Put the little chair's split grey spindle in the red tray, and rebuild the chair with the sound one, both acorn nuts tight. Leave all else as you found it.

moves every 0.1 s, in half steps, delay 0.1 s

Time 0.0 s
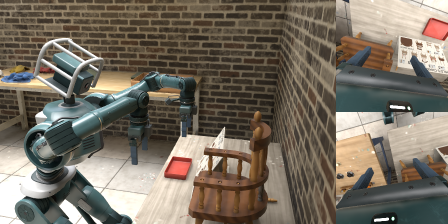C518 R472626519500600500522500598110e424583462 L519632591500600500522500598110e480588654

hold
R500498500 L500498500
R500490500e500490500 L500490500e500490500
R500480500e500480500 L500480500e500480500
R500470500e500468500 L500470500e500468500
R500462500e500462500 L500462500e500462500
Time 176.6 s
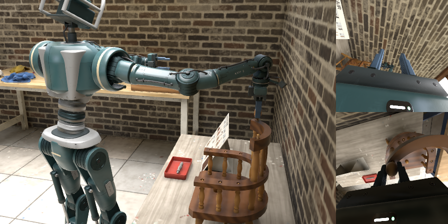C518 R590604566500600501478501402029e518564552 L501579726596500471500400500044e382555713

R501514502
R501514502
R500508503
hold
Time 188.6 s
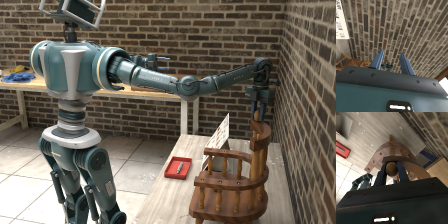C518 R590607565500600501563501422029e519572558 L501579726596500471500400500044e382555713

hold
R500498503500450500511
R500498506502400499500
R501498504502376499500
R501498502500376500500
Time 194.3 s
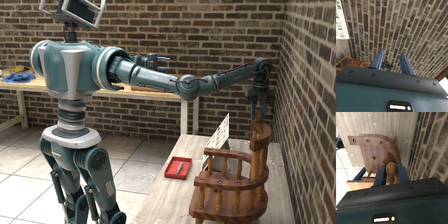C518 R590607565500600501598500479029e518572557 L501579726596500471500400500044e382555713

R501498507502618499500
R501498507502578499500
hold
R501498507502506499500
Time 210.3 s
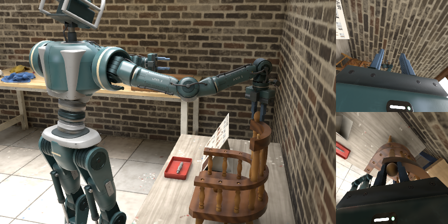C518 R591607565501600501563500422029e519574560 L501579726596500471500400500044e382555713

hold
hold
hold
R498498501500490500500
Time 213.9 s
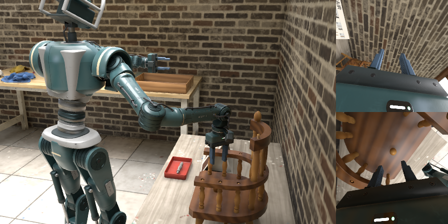C518 R550654552499600500422500437050e484587518 L501579726596500471500400500044e382555713

R500572500502384499500
R500560497502390499500
R500542500500430500500
R500526500500472500500
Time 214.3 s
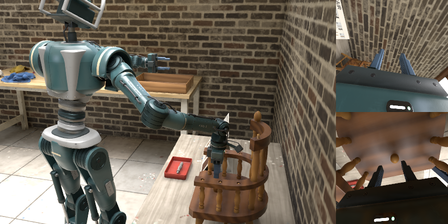C518 R550666552500600501480500402050e487586520 L501579726596500471500400500044e382555713

R500512500
hold
hold
hold
R499502493
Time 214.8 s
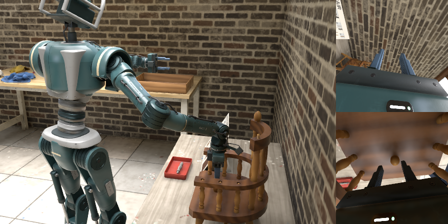C518 R550669552500600501485501401050e488586520 L501579726596500471500400500044e382555713

R497508487500500497500
R497522487
R499536493
R500544497
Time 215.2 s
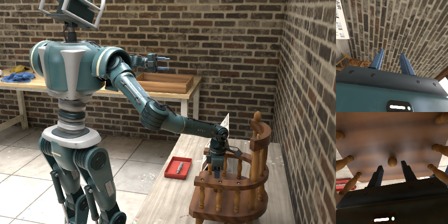C518 R549672550501600501485501401050e486587520 L501579726596500471500400500044e382555713

R500544500
R500536500
R502526499
R502514499
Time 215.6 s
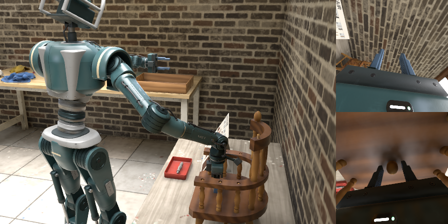C518 R549681550501600501485501401050e487592523 L501579726596500471500400500044e382555713

R500506500500500500460
R500500500500500500460
R500498500500500500460
R500498500500500500462
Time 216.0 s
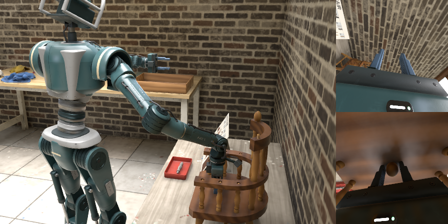C518 R549681550501600501485501401030e487592524 L501579726596500471500400500044e382555713

hold
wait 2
R500490500
R500474500
R498450501
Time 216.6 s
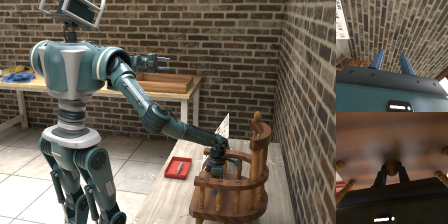C518 R549681550501600501485501401029e487592523 L501579726596500471500400500044e382555713

R498428501500502500500
R500402503498506501500e486470475
R500384503498510501500e474500483
R500372500500514503500e474510488
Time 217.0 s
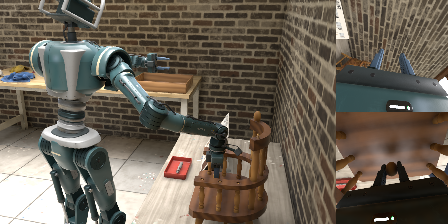C518 R549666550501600500483501401029e485586519 L501579726596500471500400500044e382555713

R502370496500514503500e486510496
R508370493498514501500e498504501
R511370491498514501500
R511370488498514501500
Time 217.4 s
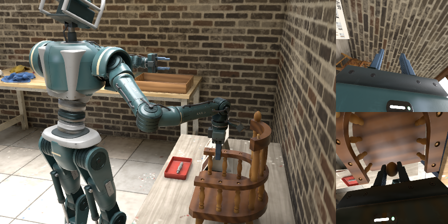C518 R550636549501600500472500404029e483587517 L501579726596500471500400500044e382555713

R514372485501514502500e530458501
R517374480501514502500
R523378475498514501500
R539400460498514501500
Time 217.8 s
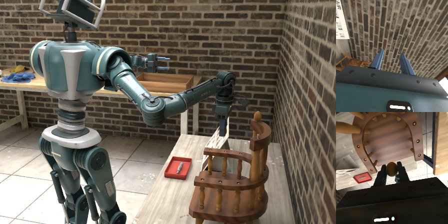C518 R553609545501600500463501407029e489579518 L501579726596500471500400500044e382555713

R558430441500514500500e541450517
R573464423500514500500
R579492414499514498500
R573504420499514498500
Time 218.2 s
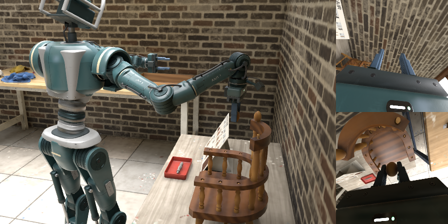C518 R563597534500600501455501411029e496571522 L501579726596500471500400500044e382555713

R561506433497514497500
R543504452497514497500
R525504470496514498500
R511504485
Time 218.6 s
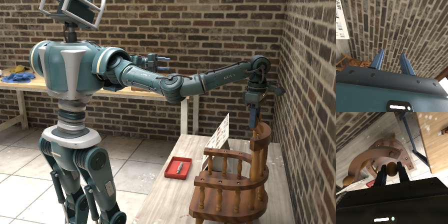C518 R576598521500600501447501416029e504564529 L501579726596500471500400500044e382555713

R505502493
hold
hold
hold
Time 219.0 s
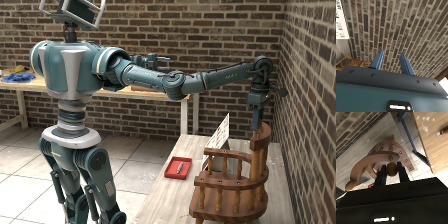C518 R577598519500600499443500418029e506562530 L501579726596500471500400500044e382555713

R502504499
R504508499503498500500
R504510499
R504512499502498499500
R505512496e501508504
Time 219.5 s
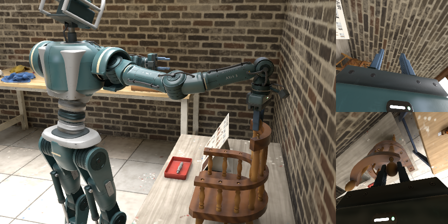C518 R578600519500600501444501417029e506562531 L501579726596500471500400500044e382555713

R505510496500498500500
R504510499500498500500
R503512500500498500500
R502512499
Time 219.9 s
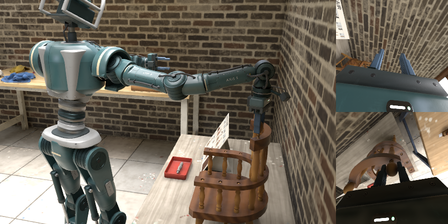C518 R579602518501600501445501416029e507563531 L501579726596500471500400500044e382555713

R502512499
R500512500
R500512500
R500512500
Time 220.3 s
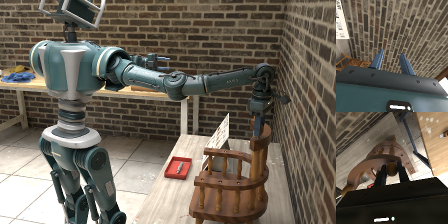C518 R579604518501600501446501416029e506563531 L501579726596500471500400500044e382555713

R500508500
hold
hold
R500502500500550500500
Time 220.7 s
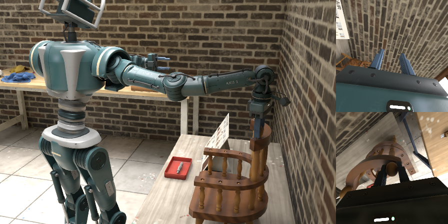C518 R579606518501600501446501416029e506564531 L501579726596500471500400500044e382555713

R500502500500600500500
R500502500502624499500
R500502500502624499500
R500502500500624500500
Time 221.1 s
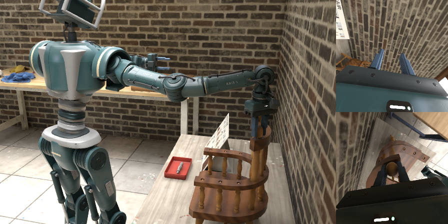C518 R579606518501600501405501468029e506564531 L501579726596500471500400500044e382555713

R500502500503626500500
R500502500502626499500
R500502500500624500500e499500498
R500502500501624502500
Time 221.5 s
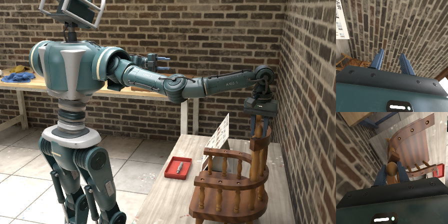C518 R579606518501600501422500563029e507565532 L501579726596500471500400500044e382555713

R500502500501626502500
R500502500500626500500
R500502500500626500500
R500502500503626500500
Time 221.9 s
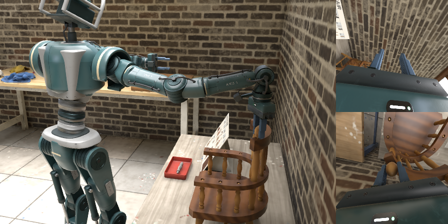C518 R579606518501600501490500599029e507566532 L501579726596500471500400500044e382555713

R500502500503626500500e496498498
R500502500503626500500
R500502500502624499500
R500500500502626499500
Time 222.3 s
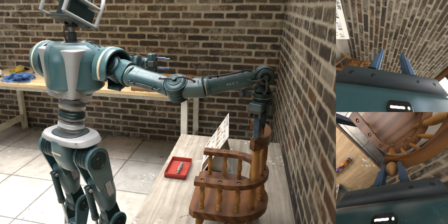C518 R579606518501600501579499561029e507566532 L501579726596500471500400500044e382555713

R500500500503626500500
R500500500502626499500
R500500500502626499500
R500500500502626499500e502502499
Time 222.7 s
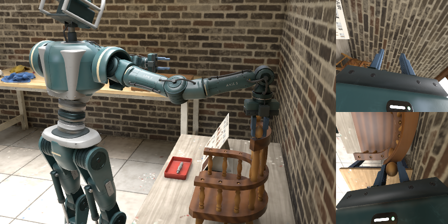C518 R579606518501600501599500488029e507567533 L501579726596500471500400500044e382555713

R500500500502624499500
R500500500502624499500
R500500500500616500500
R500500500500576500500
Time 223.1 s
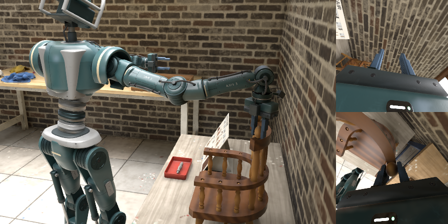C518 R579606518501600501553501415029e507568533 L501579726596500471500400500044e382555713

R500500500500530500500
hold
hold
R500500500500450500511
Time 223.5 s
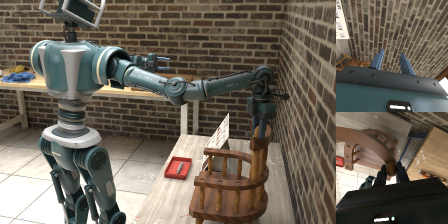C518 R579606518501600501532501405029e507568534 L501579726596500471500400500044e382555713

R500500500500400500500e496490493
R500500500500378500500
R500500500498376501500
R500500500500376500500
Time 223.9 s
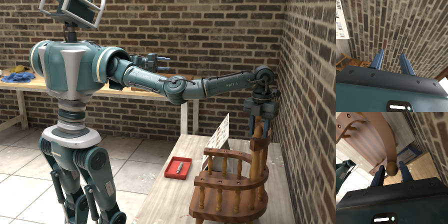C518 R579606518501600501589500455040e507567533 L501579726596500471500400500044e382555713

R502500499500374500500
R500500500500374500500
R500500500500374500500
R500500500500374500500
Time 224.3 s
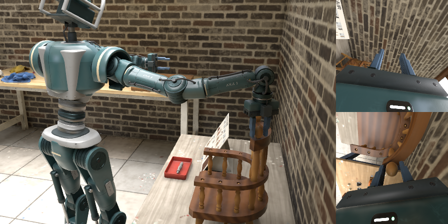C518 R579606518501600501595499532040e507566533 L501579726596500471500400500044e382555713

R500500500499374498500
R500500500499374498500e499494493
R500500500498374501500
R500500500498376501500
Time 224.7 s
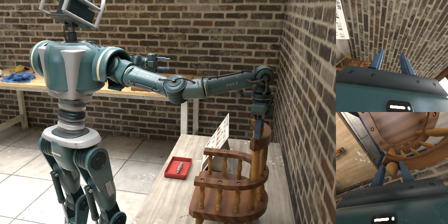C518 R579606518501600501534499594040e507566532 L501579726596500471500400500044e382555713

R501500502500376500500
R500500500500376500500
R500500500500374500500
R500500500500374500500
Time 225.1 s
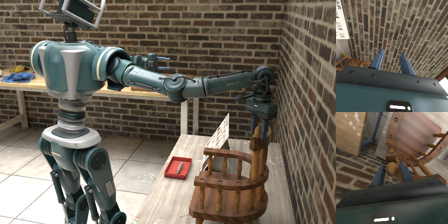C518 R579606518500600501438499579040e507565532 L501579726596500471500400500044e382555713

R500500500500376500500e495494497
R500500500499374498500
R500500500499374498500
R500502500500376500500
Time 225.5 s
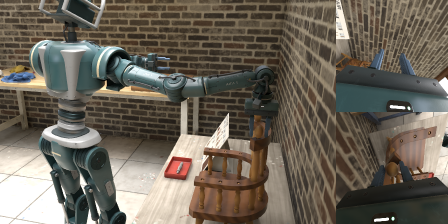C518 R579606518501600501401501512040e506565532 L501579726596500471500400500044e382555713

R500500500500374500500
R500500500500374500500
R500500500500384500500
R500500500500424500500
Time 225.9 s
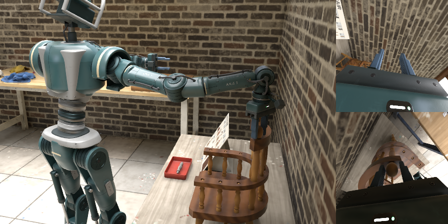C518 R579606518500600502436501424040e507564532 L501579726596500471500400500044e382555713

hold
hold
hold
R500500500500500500460
hold
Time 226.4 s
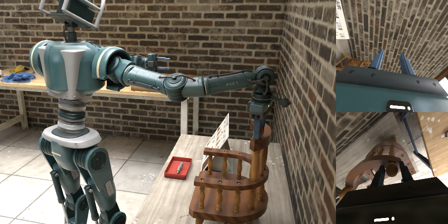C518 R579606518500600502446502416040e507564532 L501579726596500471500400500044e382555713

hold
hold
hold
hold
R500500500500528500500e497496497
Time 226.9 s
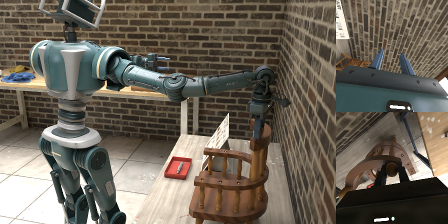C518 R579606518500600502446502416029e507564532 L501579726596500471500400500044e382555713

R500500500500574500500
R500500500500610500500
R500500500500624500500
R500500500500626500500
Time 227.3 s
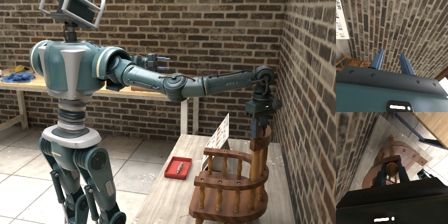C518 R579606518501600501410501457029e506564531 L501579726596500471500400500044e382555713

R500500500500626500500
R500500500500626500500e499498498
R500500500500626500500
R500500500501624502500
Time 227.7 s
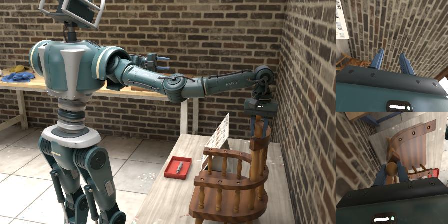C518 R579606518501600501410500545029e506565532 L501579726596500471500400500044e382555713

R500500500503624500500
R500500500500626500500
R500500500500626500500
R500500500502626499500e500498497
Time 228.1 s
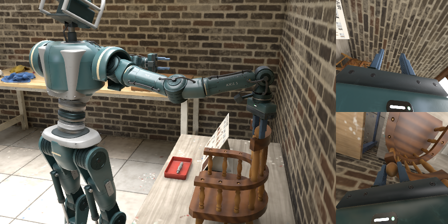C518 R579607518501600501479499598029e507566532 L501579726596500471500400500044e382555713

R500498500502626499500
R500498500502626499500
R500498500502624499500
R500498500502626499500
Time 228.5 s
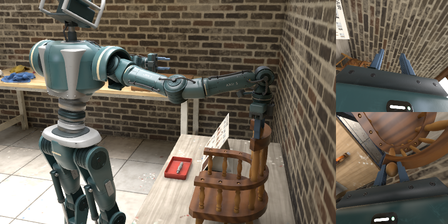C518 R579607518501600501563499577029e507566532 L501579726596500471500400500044e383555713

R502498499502626499500
R502498499502624499500
R502498499502626499500e500500500
R502498499502626499500
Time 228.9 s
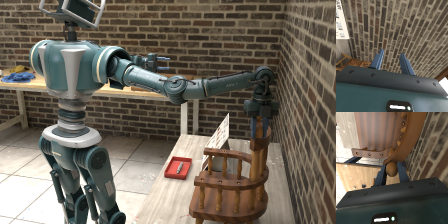C518 R579607518500600501600500499029e507567533 L501579726596500471500400500044e382555713

R502498499502626499500
R502498499500626500500
R502498499500624500500
R500498497500598500500e497500500
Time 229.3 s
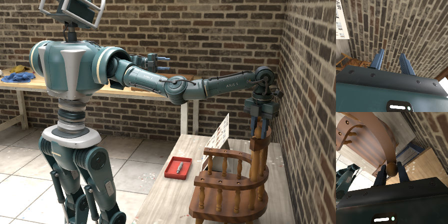C518 R579607518500600501561501421029e507567533 L501579726596500471500400500044e382555713

R500498497500550500500
hold
hold
hold
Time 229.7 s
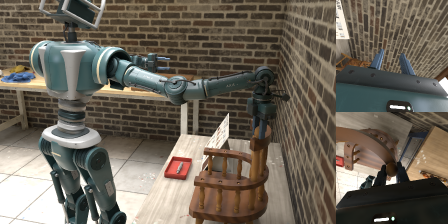C518 R579607518500600501532501405029e507567533 L501579726596500471500400500044e382555713

R500500500500500500500
hold
hold
hold
R500500500
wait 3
R500498500500450500511
R500498500499400498500
R500498500499376498500
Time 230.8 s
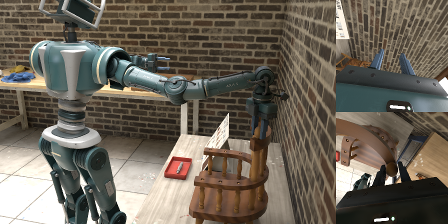C518 R579607518500600501553501415038e507567533 L501579726596500471500400500044e382555713

R499500498500376500500
R500500500500374500500
R500500500500374500500
R500500500498374501500e499488496
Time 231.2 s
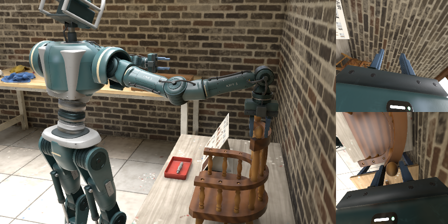C518 R579607518501600501599499487040e507568533 L501579726596500471500400500044e382555713

R500500500498374501500
R500500500500376500500
R500500500500374500500
R500500500500374500500
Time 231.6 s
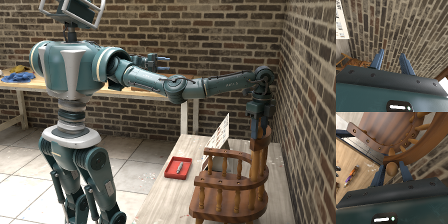C518 R579607518501600501572499570040e507566532 L501579726596500471500400500044e382555713

R500500500500374500500
R500500500500376500500
R500500500500376500500e497492497
R500500500499374498500
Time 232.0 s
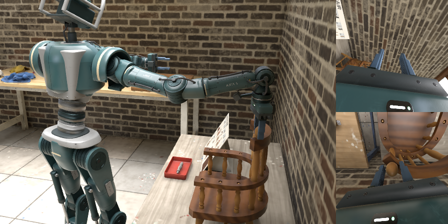C518 R579607518501600502490499599040e507566532 L501579726596500471500400500044e382555713

R500500500499374498500
R500500500500376500500
R501500502498376501500
R501500502499374498500
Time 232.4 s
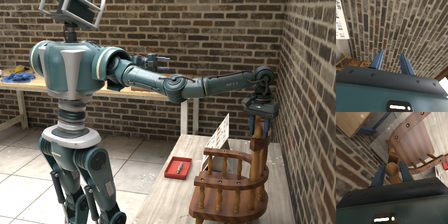C518 R579607518500600501410500545040e507565532 L501579726596500471500400500044e382555713

R500500500499374498500
R499500498500376500500e497494497
R500500500500374500500
R500500500500374500500
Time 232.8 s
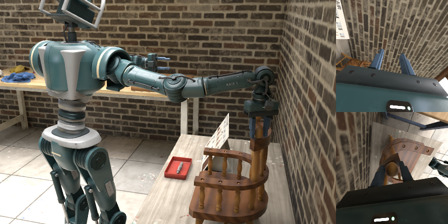C518 R579607518501600501405501468040e506565532 L501579726596500471500400500044e382555713

R500500500499382498500
R500500500499424498500
R500500500500470500500
hold
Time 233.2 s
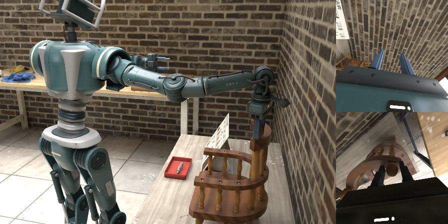C518 R579607518501600501446502416040e506565531 L501579726596500471500400500044e382555713

hold
R500500500500502500460
hold
hold
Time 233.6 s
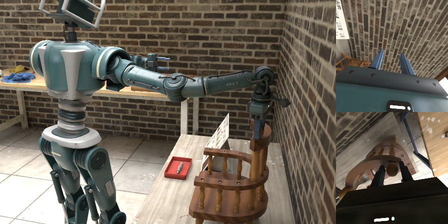C518 R579607518501600501446502416035e506565531 L501579726596500471500400500044e382555713

hold
R500502500500508500500
R500502500500550500500
R500502500500594500500
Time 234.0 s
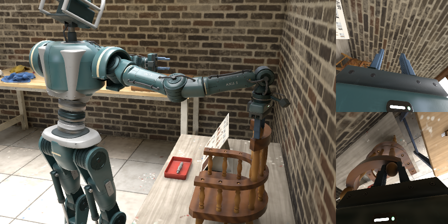C518 R579607518501600501442501419029e506565531 L501579726596500471500400500044e382555713

R500500500500620500500e500498497
R500500500500624500500
R500500500500626500500
R500500500500626500500
